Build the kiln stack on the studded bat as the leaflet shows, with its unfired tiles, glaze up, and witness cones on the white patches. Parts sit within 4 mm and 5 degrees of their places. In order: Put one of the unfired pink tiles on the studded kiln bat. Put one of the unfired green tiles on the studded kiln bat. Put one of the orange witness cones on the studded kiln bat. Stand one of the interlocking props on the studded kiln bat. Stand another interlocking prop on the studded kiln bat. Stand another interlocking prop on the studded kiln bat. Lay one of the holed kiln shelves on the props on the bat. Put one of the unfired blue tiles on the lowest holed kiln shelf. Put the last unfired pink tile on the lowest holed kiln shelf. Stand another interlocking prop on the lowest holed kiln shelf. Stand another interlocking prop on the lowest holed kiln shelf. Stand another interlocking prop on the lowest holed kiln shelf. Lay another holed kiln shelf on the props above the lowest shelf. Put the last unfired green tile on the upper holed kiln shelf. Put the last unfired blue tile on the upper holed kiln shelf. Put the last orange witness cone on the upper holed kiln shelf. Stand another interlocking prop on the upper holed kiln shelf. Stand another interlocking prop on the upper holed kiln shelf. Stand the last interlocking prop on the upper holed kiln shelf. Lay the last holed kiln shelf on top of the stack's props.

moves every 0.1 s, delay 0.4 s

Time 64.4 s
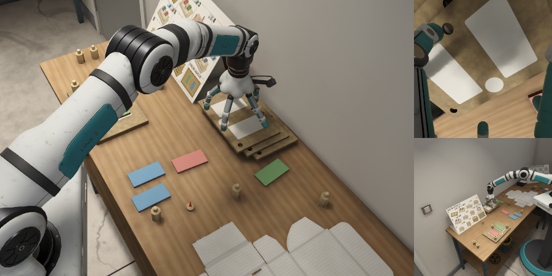C551 R531725463500600500415500448149t500417647i611464631m548567647r452566647l390465632e476618388

R499506498
R499507498
R499507498i503499497m501502499l497499497
R498507498
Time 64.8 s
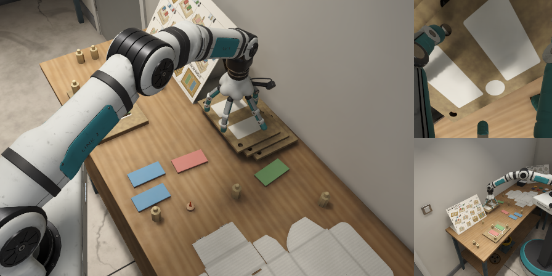C551 R530728463500600500414500449139t500423648i611464631m546563648r454563648l390464632e477620388

R498506499
R498506499
R499505499
R499504498
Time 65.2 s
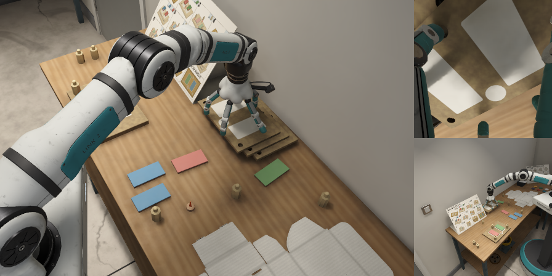C551 R530732463500600500414500449147t500418647i611464631m548566647r452566647l389464631e477622389

R500504498
R500505499500500501500
R499504499
R499501499
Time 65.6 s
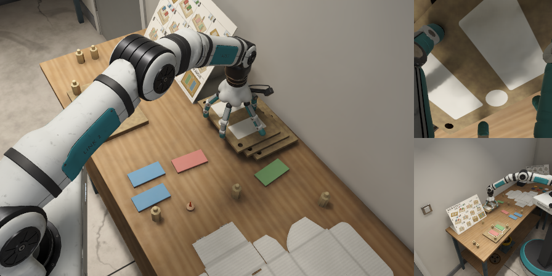C551 R530734463500600500414500449148t500418647i611464631m548566646r452566647l388464630e477624389

hold
Rt500501500i501499498m499499500r500499500l499500499
Rm497496500r502497500
R499500498m495494500r504494500
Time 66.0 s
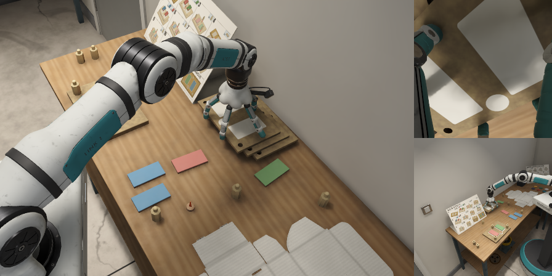C551 R530736463500600500414500449148t500418647i611464631m548566646r452566647l388464630e477626389

Rm494492500r505492500
Rt500511502i503499497m496494502r503495502l499499499
Rt500527503i501500499m490485503r509486503l501500501
Rt500542500i498501502m483474501r517476501l504501503
R498499498t500542499i496502504m482470500r518472500l507502506
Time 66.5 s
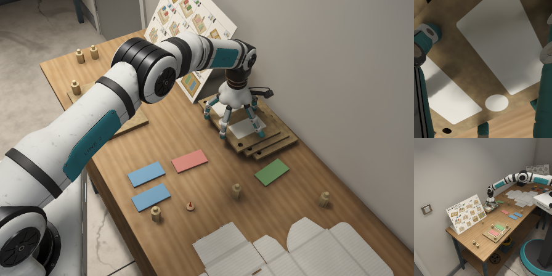C551 R530736463500600500414500449142t500417646i609464633m545562646r455562647l389464631e477625389

R498497498t500543498i495502504m483468499r517470499l506502505
R498495498i495502504r515470499l506502505
R499493498r514469499l505502504
R503493498i496501503m485467499
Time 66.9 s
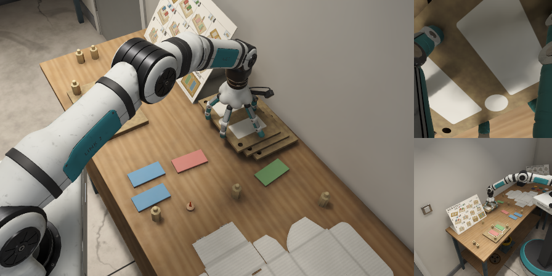C551 R531736463500600500414500449137t500420647i606466635m542562647r458562648l393465634e477626389

R509494497
R513495495
R514494495m486466498r513468499l503501502
R510494495
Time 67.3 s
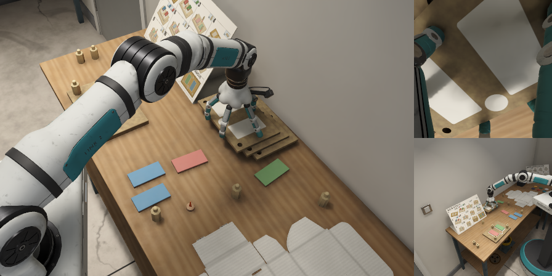C551 R531735463499600500414499449137t500420647i603467638m542562647r459562647l397467638e478625389

R505498497t500538500m484471500r515473500
R501501498t500518502i499500501m494487501r505487501l501500501
R500501499t500501500i500501500m500501500r500501500l499500500
R499500499t500499500i500501500m501501500
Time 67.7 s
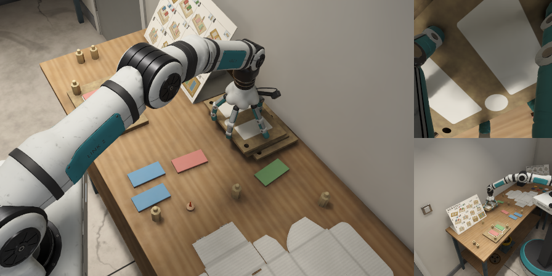C551 R536735461499600500414499449137t500420647i602467638m542562647r458562648l398467638e480628388

Ri501500500r499501500
Rm502500500
Rt500499500m502501500r498501500
R499502499t500496500m504503500r496503500
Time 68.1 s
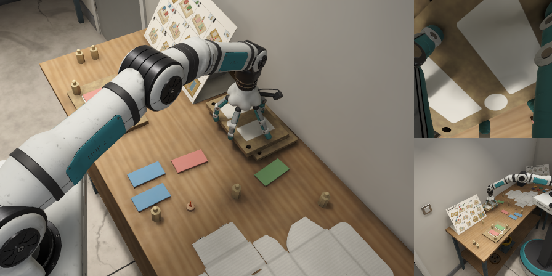C551 R537735461499600500414499449140t500418646i602467639m542564647r458564647l398467638e480629388

R500504499i502499499
R500504498499500501500t500496499m501501500r499502500
R499504498499500501500t500496499r501499500
Rt500496499i496501503
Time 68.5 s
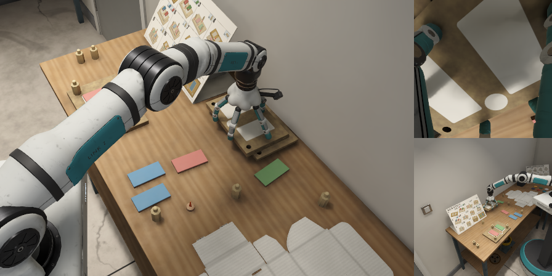C551 R537736461499600500414499449144t500417647i603467637m544566647r456565647l398467639e480629388

Rt500502500i507498493m501498500r498498499l490497491
Rt500502500i508498493m499495500r499496499
Rm497493500r501494500
Rm495491500r505493500
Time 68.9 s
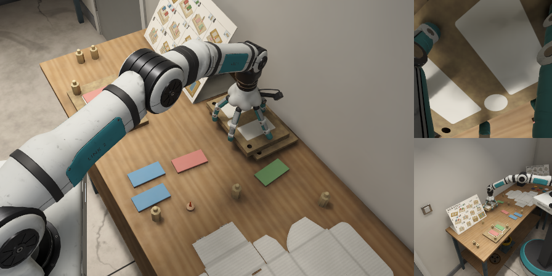C551 R537736462499600500414500449147t500415647i605465636m546567647r456566647l397466638e480631388

Rt500504501m500499500r501499500
Rt500521503i500501500m494490502r508489502l498500498
Rt500536502i497501503m486480501r514479501l501501501
Rt500543500i494502505m481471500r519471500l504501503
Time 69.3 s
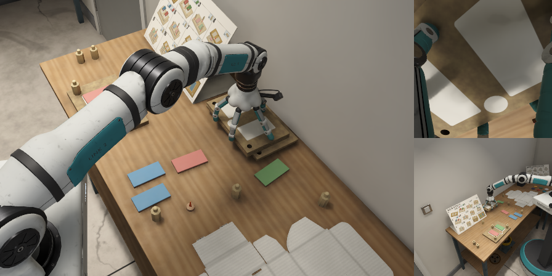C551 R537737461499600500414499449141t500415646i611464631m544561647r456561647l391464633e480631388

Ri493502506m482470499r518470499l505501504
Rt500542498i493502506m482467498r518467498l506501505
Rm484468498r516467498
Ri492502506m484467498l506502505
hold
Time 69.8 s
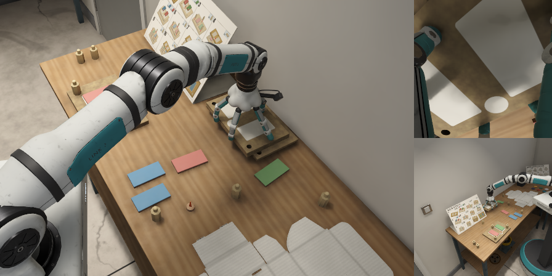C551 R537737461499600500414499449136t500420647i609465633m541562647r459561647l393466635e480631388

R499500498
R499498498t500542498i493502506m485466498r515466498l507502505
R499495498
R498491498
R498487498m487466498r514465498
R496484497
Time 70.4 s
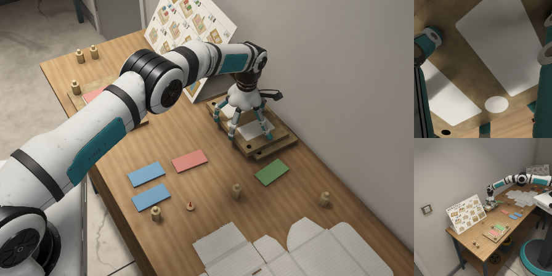C551 R537737461499600500414499449136t500420647i607465635m541562647r459562647l393466635e480631388

R491484494
R485483490m488465498r512465498
R478485486501500499500
R472488482
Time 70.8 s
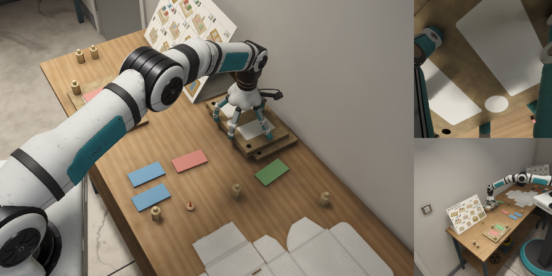C551 R537734461498600499414498449136t500420647i607465635m541562647r459561647l396467637e480627388

R468490480501500498500
R465490480m489466498r511465498
R462491483
R459491489500500499500
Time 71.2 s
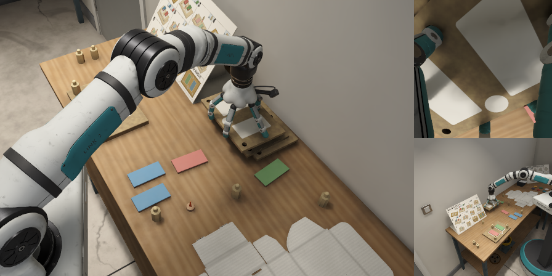C551 R530730457499600500414499449136t500420647i606465635m541561647r459561647l397467637e476612386

R456491494501499498500m490465498r509465498
R454491499
R454491503501500499500
R455491507501500499500
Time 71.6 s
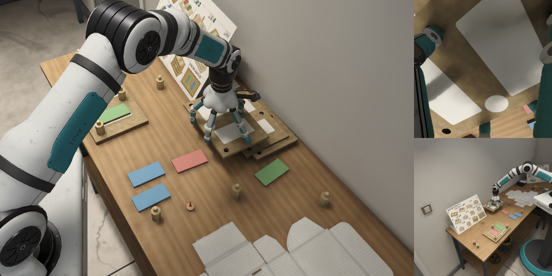C551 R515727449500600501414501449136t500420647i606465635m541561647r459561647l397467637e469598383

R455491509501499498500
R455491510501499498500m491465498r508465498
R455491512501500498500
R456492513501500499500
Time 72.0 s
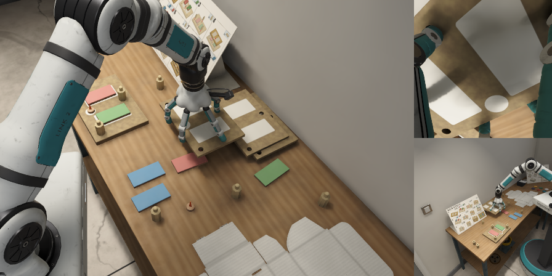C551 R496725450502600502414503448136t500419647i606465635m541561647r459561647l397467637e458591383

R456492515502500499500m492465498r507465498
R457491515502500498500
R457491515
R457492516501499498500
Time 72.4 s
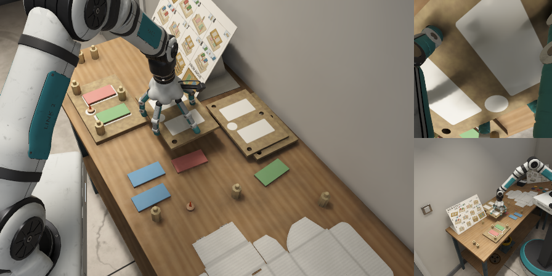C551 R477722455505600503415506448136t500419647i606465635m541561647r459561647l397467637e448587385

R457492516m493465498r506465497
R457492516501499499500
R457493515502500499500
R457495515502500498500m494465498r505465497
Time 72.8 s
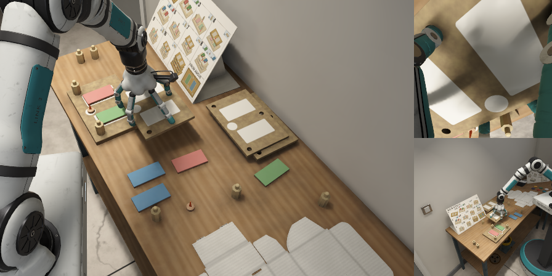C551 R459720462507600504415508448136t500419647i606465635m542561647r459561647l397467637e439587387

R459496514
R464498514
R470499511501499499500t500543498m495465498r504465497
R476502508
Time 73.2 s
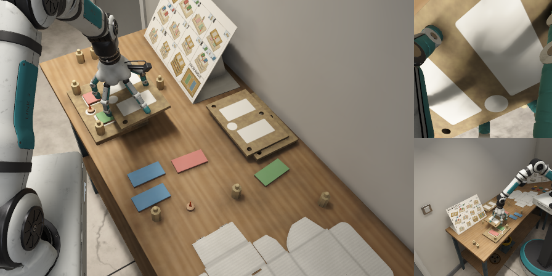C551 R440718469509599506415510448136t500419646i606465635m542561647r459561647l397467637e429588389

R482503506
R489504504
R494503501m496465498r503465497
hold
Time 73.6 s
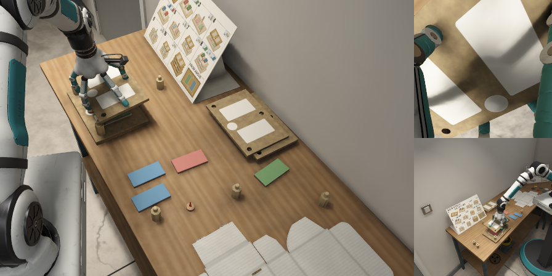C551 R426719475510599506416512447136t500419646i606465635m542561647r458561647l397467637e422592392

R500497499
hold
R500497499501500499500r502465497
hold
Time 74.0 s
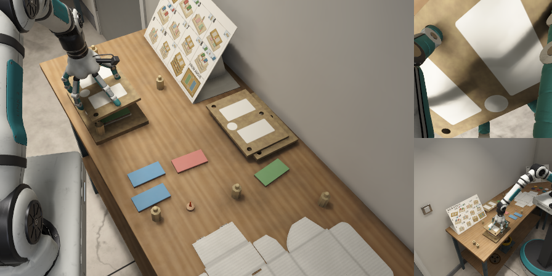C551 R421722477510599506416512447136t500419646i606465635m542561647r458561647l397467637e421595393

hold
Rm497465498r501465497
hold
R502497499
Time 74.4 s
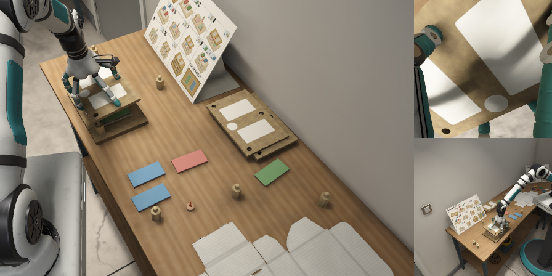C551 R421722477510599507416512447136t500419646i606465635m542561647r458561647l397466637e421594393

hold
hold
Rm498465498r500465497
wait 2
R500499498501500499500
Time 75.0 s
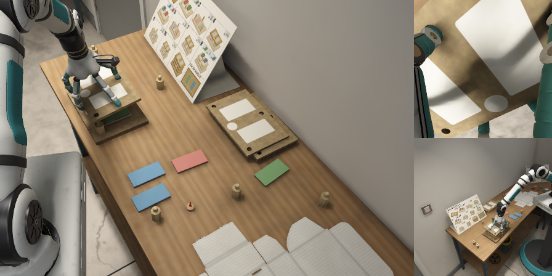C551 R422722477510599507416512447136t500419646i606465635m542561647r458560647l397466637e421594393

R500503498
R500506497502499499500m499465498r499465497
R500506498
R500505498501500499500
R500504499
R500503499
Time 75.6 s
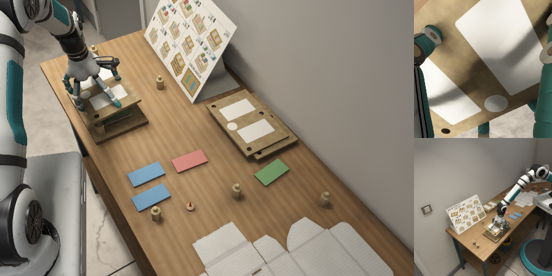C551 R422724476511599508417514447136t500419646i606465635m542561647r458560647l397466637e421595393

R500502499m500465498
R500502499
R500503499
hold
